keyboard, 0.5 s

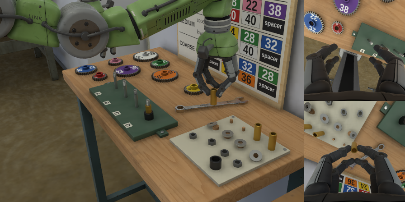R 137 366 738, 1 100 0, -86 1 51, 11, tips 19 -13 146, 18 14 146, -18 7 144, -18 -7 144. L -197 325 987, -1 100 0, 75 0 -67, 89, tips 18 55 147, 18 -50 147, -18 -50 147, -18 50 147. Base. Camera 466, -3 47 88, 100 7 0

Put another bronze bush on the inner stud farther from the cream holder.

R> a126 r17 w84 e17 x11 L> a13 f24 w50 q36 x28 thumb 0 -15 0 index 0 10 0 middle 0 10 0 ring 0 -10 0
